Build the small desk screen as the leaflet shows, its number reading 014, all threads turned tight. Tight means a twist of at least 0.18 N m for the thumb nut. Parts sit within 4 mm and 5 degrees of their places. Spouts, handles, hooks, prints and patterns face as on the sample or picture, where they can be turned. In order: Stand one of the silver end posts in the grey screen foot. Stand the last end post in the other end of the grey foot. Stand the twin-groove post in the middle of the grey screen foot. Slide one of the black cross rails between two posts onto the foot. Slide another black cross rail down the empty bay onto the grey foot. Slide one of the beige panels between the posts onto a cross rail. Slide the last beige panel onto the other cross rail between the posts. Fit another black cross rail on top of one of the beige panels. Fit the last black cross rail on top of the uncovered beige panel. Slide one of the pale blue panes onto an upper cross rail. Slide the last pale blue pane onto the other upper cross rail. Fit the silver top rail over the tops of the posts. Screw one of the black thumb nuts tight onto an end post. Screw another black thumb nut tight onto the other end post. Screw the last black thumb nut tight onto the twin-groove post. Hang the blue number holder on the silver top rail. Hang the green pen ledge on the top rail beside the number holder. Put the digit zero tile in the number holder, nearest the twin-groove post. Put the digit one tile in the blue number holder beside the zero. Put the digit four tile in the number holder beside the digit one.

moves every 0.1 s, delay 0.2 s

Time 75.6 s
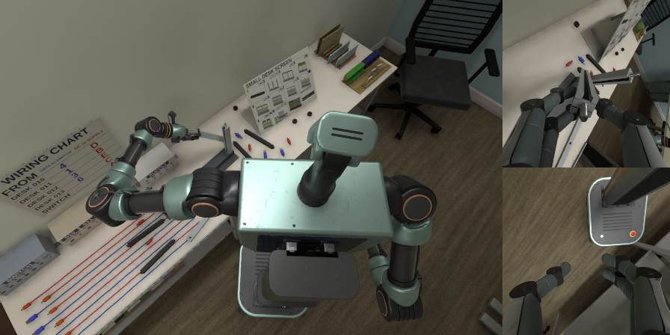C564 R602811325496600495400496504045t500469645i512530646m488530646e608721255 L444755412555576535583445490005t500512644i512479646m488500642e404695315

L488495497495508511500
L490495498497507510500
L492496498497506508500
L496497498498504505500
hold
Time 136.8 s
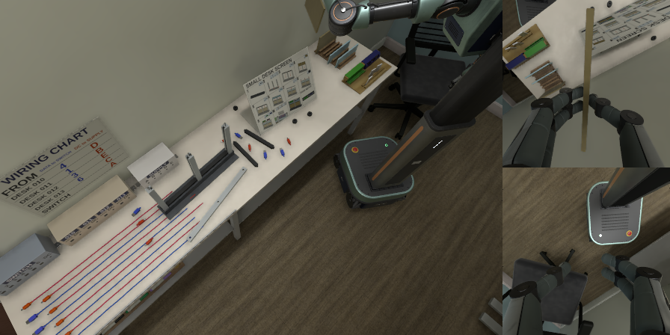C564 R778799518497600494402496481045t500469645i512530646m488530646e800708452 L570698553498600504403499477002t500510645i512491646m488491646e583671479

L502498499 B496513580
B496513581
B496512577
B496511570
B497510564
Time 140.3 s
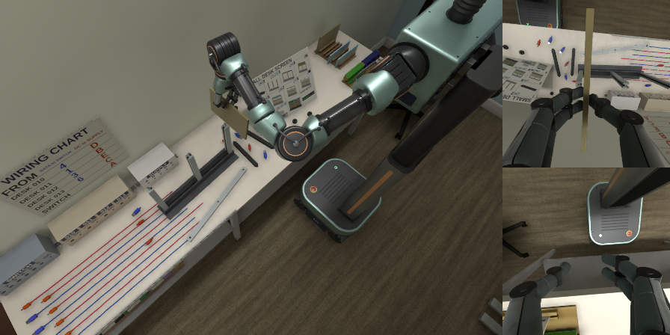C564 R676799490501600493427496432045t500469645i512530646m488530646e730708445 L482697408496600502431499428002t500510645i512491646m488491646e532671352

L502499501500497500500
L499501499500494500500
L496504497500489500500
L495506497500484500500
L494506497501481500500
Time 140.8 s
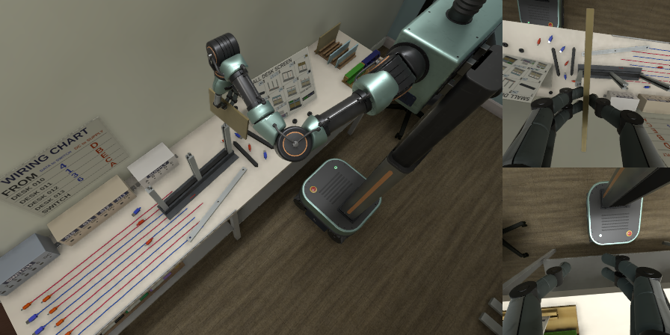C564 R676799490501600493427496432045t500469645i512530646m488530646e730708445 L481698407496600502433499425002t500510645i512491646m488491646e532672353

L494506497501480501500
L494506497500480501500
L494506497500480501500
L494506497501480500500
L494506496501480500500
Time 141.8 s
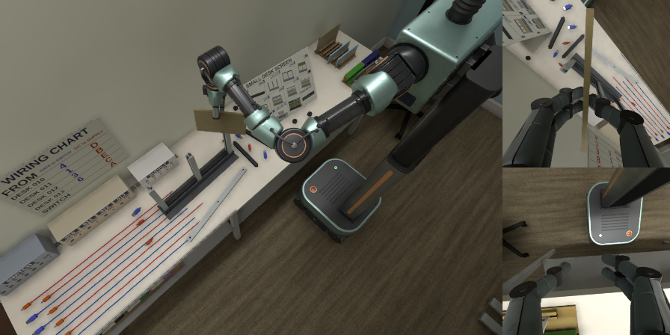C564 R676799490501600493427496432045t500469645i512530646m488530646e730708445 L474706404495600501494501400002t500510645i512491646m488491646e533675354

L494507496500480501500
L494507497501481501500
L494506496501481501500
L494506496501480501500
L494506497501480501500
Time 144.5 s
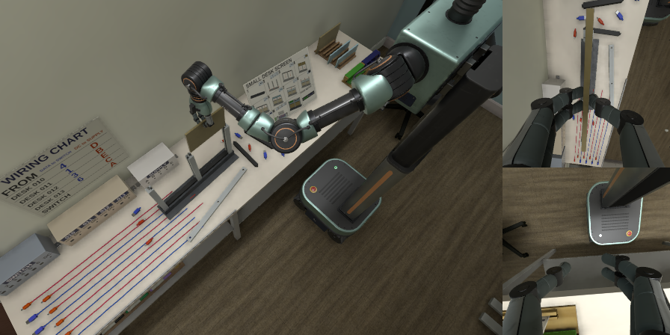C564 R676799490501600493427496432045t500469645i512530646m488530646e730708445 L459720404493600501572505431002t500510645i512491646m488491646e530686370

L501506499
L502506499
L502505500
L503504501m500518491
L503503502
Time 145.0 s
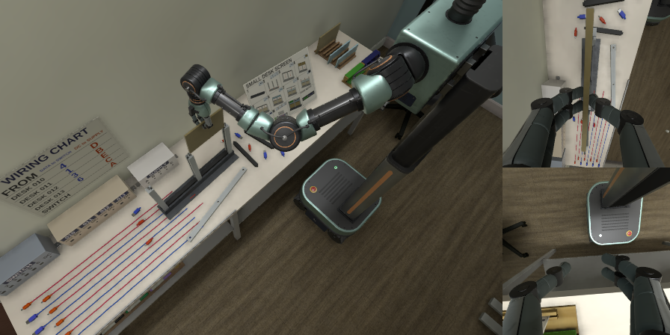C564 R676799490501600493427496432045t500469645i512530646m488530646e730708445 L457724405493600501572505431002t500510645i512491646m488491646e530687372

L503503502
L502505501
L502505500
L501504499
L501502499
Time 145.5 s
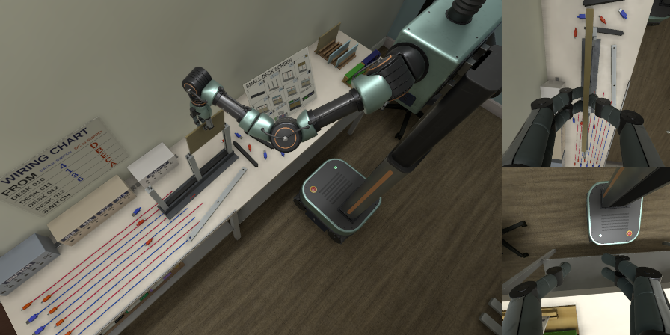C564 R676799490501600493427496432045t500469645i512530646m488530646e730708445 L457727405493600501572505431002t500510645i512491646m488491646e531689372

hold
hold
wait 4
L502497500
hold
hold
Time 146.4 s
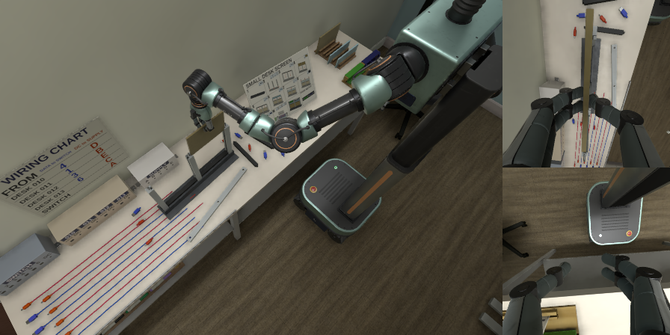C564 R676799490501600493427496432045t500469645i512530646m488530646e730708445 L457729405493600501572505431002t500510645i512491646m488491646e531689372

hold
L501501499501500499500
L500504499
L499509498502500498500
L499515497503500498500
L499524497
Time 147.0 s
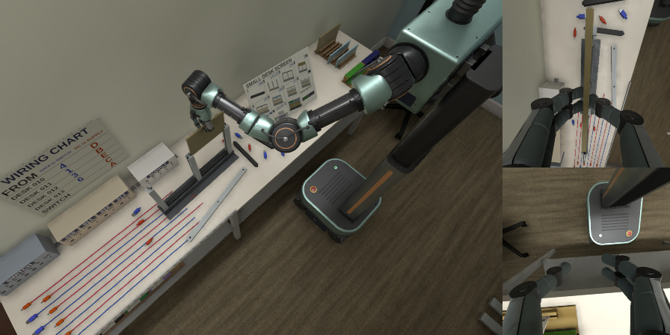C564 R676799490501600493427496432045t500469645i512530646m488530646e730708445 L457730405494600502572505431002t500510645i512491646m488491646e531689372

L500531498501500499500
L501535499
L502537500
L502538500
L502539500
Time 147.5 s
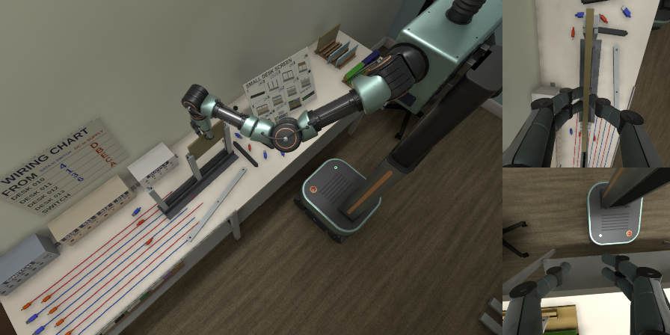C564 R676799490501600493427496432045t500469645i512530646m488530646e730708445 L456744404497600505572505431002t500510645i512491646m488491646e532692374

L501538500
L501537500
L502536501
L501531501
L501522500
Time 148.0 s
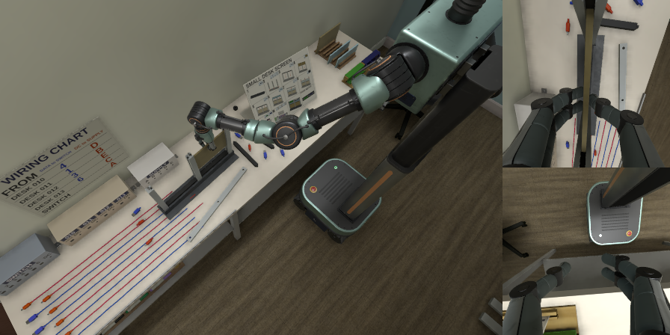C564 R676799490501600493427496432045t500469645i512530646m488530646e730708445 L456765404497600505572505431002t500510645i512491646m488491646e534697380

L501514500
L501507499
L502503500
hold
hold
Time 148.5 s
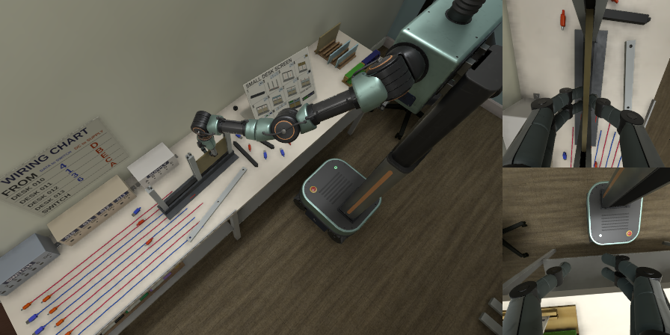C564 R676799490501600493427496432045t500469645i512530646m488530646e730708445 L456777404497600504572505431002t500510645i512491646m488491646e533697386

L501498500
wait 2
Lt500486493i500512495m500514493
L501497500t500495498i500504499m500505498
Lt500501500i500499500m500499500
L501497500t500502500i500498500m500498500
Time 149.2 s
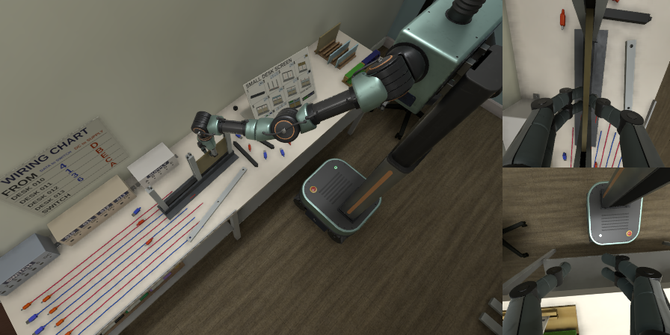C564 R676799490501600493427496432045t500469645i512530646m488530646e730708445 L456777404497600504572505431002t500510645i512491646m488491646e533697387

Lt500503500i500497500m500497500
L502497500t500503500i500496500m500496500
L502491500t500507500i500493500m500492500
L502484500t500503500i500496500m500496500
L504474500500498500500t500506500i500494500m500493500
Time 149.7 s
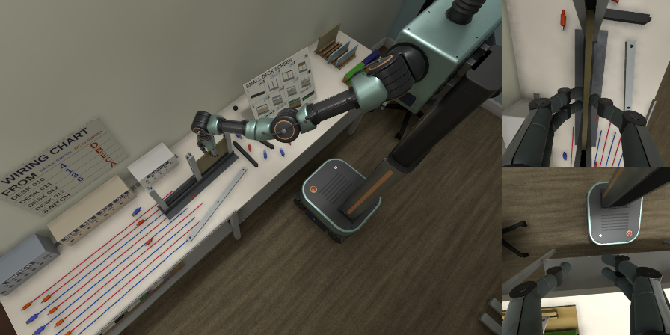C564 R676799490501600493427496432045t500469645i512530646m488530646e730708445 L456777404497600505572505431008t500513645i512488647m488489646e534697386

L507466501500495500500
L514461504500489500500i500496500
L521459507500485499500
L525458509500482499500t500501500
L526459509500481499500
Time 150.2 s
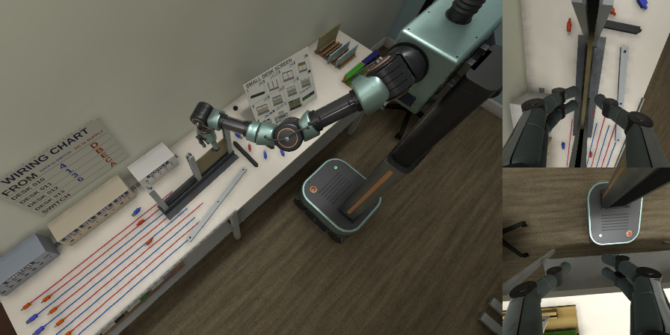C564 R676799490501600493427496432045t500469645i512530646m488530646e730708445 L459763405496600504578505437024t500521646i512480647m488480647e536698377

L529462510500480499500
L532465512499479500500
L536473514499479500500
L538479515500481499500
L533486512500485499500
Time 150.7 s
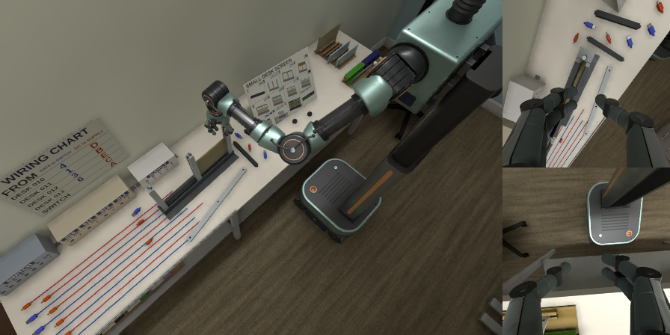C564 R676799490501600493427496432045t500469645i512530646m488530646e730708445 L473743410496600502594505467026t500522646i512479647m488479647e539695363

L523491508500489500500
L512496504501494500500
L505498502
hold
L501499500500500499500
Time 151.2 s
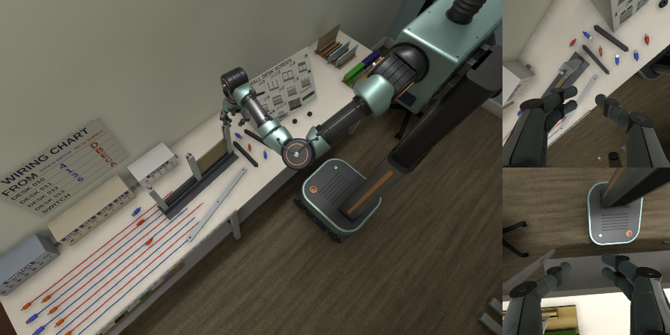C564 R676799490501600493427496432045t500469645i512530646m488530646e730708445 L487737416495600500599505491026t500522646i512479647m488479647e541693357

hold
hold
hold
hold
L500499500
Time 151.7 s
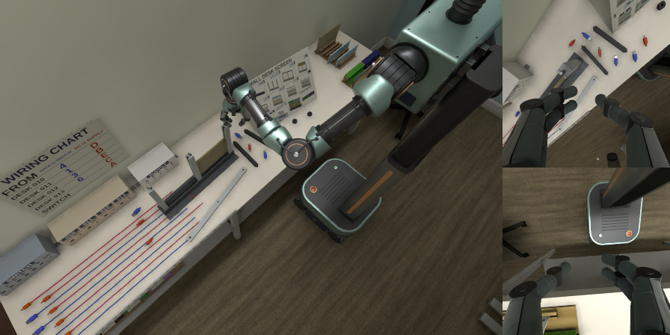C564 R676799490501600493427496432045t500469645i512530646m488530646e730708445 L487737416496600501600504491026t500522646i512479647m488479647e541693357

hold
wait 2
B499497500
B496488500
L502499501 B491475500
B486462500
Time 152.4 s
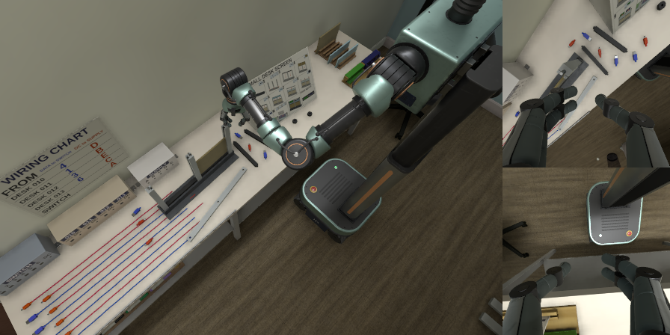C564 R677799490501600494427496432045t500469645i512530646m488530646e731708446 L487737416497600501600504491026t500522646i512479647m488479647e541694358

B483451500
B481444500
B479440501
B478439501
B479442500
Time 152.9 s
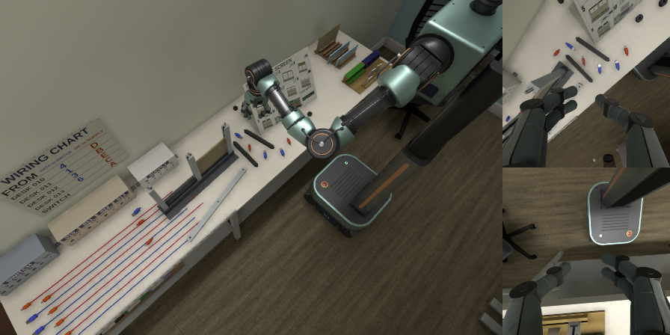C564 R700799501501600493427496432045t500469645i512530646m488530646e751708455 L510737427496600500600504491026t500522646i512479647m488479647e560694367

B482449500
B485456500
B489469500
B493481500
B497493499
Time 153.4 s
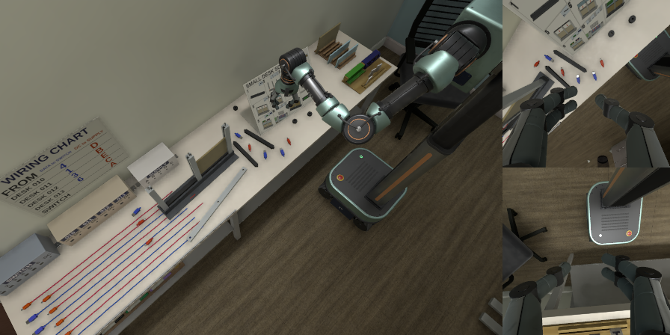C564 R724799512500600493427496431045t500469645i512530646m488530646e778708468 L535736438496600500600504491026t500522646i512479647m488479647e588694380

B501499494
B502501485
B503499475
B503498466
B504496457
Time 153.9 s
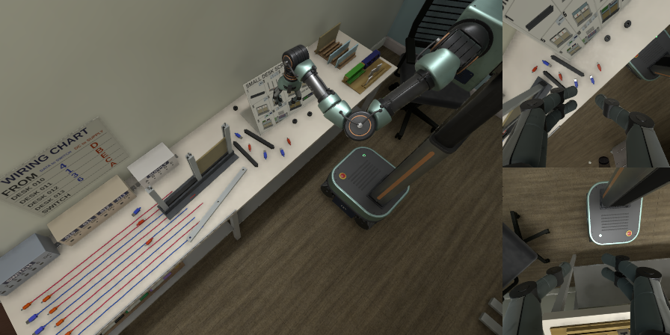C564 R729799513501600494426496433045t500469645i512530646m488530646e783708468 L538737443496600501599504489026t500522646i512479647m488479647e592694384

B504496449
B505496441
B506496435
B507496430
B507495424
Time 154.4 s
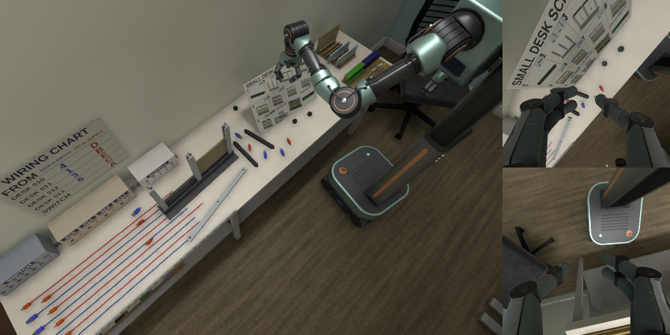C564 R742799511499600493415496448045t500469645i512530646m488530646e785708458 L541737478496600501596504471026t500522646i512479647m488479647e583694406

B507495421
B507494419
B507495418
B507495417
B507495417
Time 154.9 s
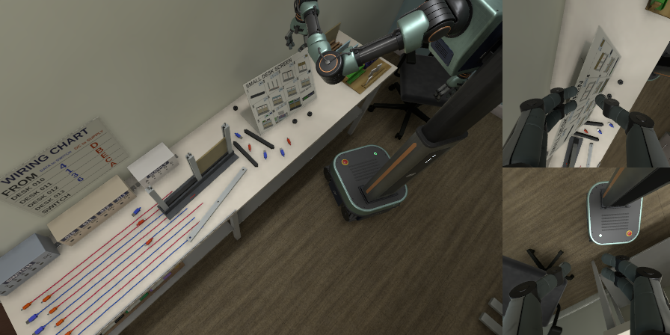C564 R758799503497600494403496474045t500469645i512530646m488530646e785708440 L556737528497600502583504445026t500522646i512479647m488479647e576694447

B508495417
B507495421
B507495427
B506495431
B506496437
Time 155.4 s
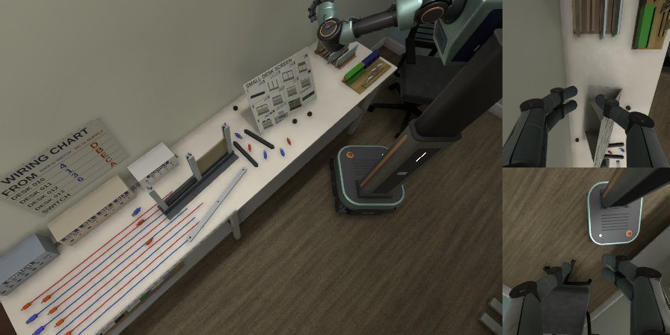C564 R772799489496600495400496504045t500469645i512530646m488530646e779708421 L586737573498600503564504423026t500522646i512479647m488479647e582694489

B505497444
B504498454
B503498461
B503498471
B502499480
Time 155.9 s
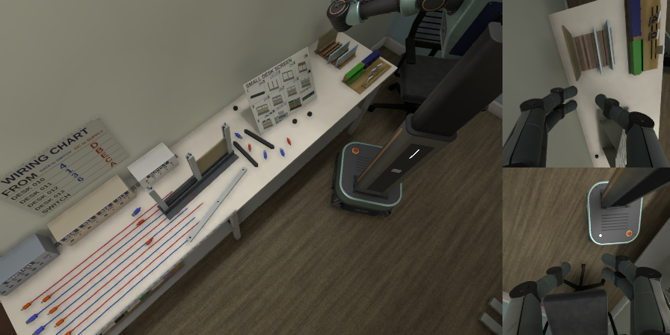C564 R779799478495600496403496524045t500469645i512530646m488530646e771708409 L614737598498600503546504411026t500522646i512479647m488479647e594694519

B501499490
hold
hold
hold
hold
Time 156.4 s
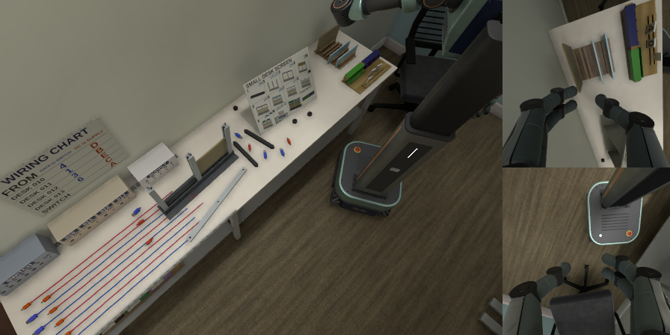C564 R780799475495600496404496529045t500469645i512530646m488530646e769708406 L622737603499600503542504409026t500522646i512479647m488479647e598694527

hold
L501500500
L500506502500498500500
L498515504500496500500
L496529509500492500500
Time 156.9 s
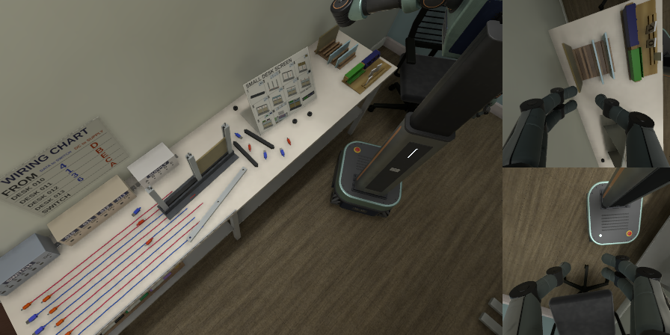C564 R780799475495600496404496529045t500469645i512530646m488530646e769708406 L622737603499600503542504409026t500522646i512479647m488479647e598694527

L494542515501489501500
L493549518501488501500
L492553518501487501500
L492551517501487501500
L493549516501488501500
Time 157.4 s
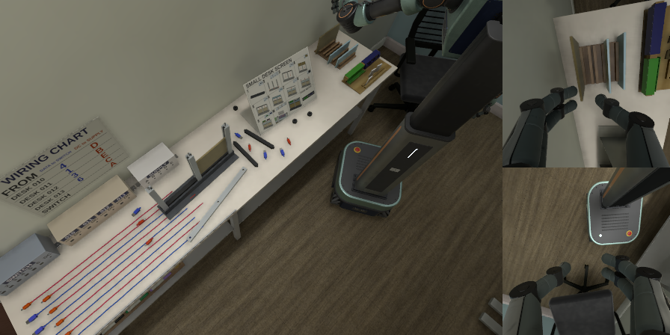C564 R780799475495600496404496529045t500469645i512530646m488530646e769708406 L619754609498600503555504417026t500522646i512479647m488479647e608704529

L495543511501492500500
L497535506501495500500
L499521503
L500511500501499501500
hold
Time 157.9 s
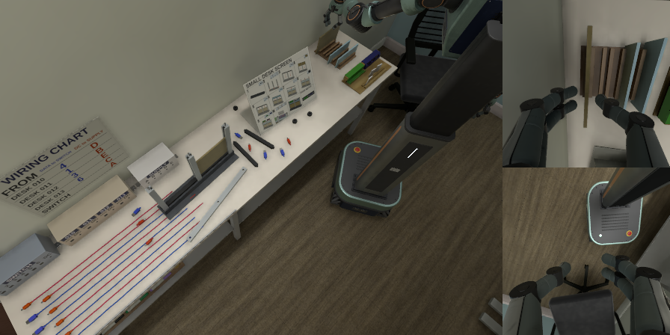C564 R780799475495600496404496529045t500469645i512530646m488530646e769708406 L615780616497600503569504428026t500522646i512479647m488479647e621709535

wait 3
L500499499
hold
L500499499
hold
hold
L501502499t500497500i500503500m500503500
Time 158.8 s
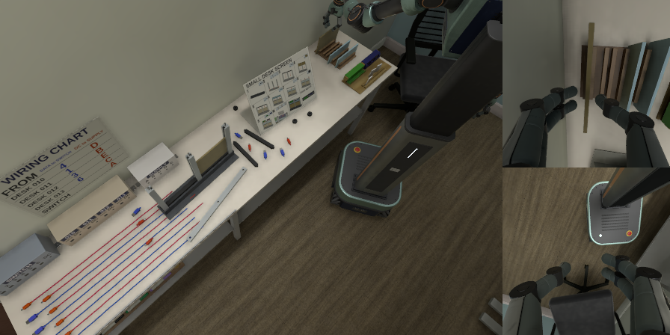C564 R780799475495600496404496529045t500469645i512530646m488530646e769708406 L615782616496600504569505428026t500522646i512479647m488479647e623710536

L501506499t500494498i500504499m500504499
L501511499t500497500i500503500m500503500
L501514499t500494498i500504499m500504499
L501513499t500501500i500499500m500499500
L501510498t500498501i500503501m500503501
L500505499500500500500t500498502i500504501m500503501
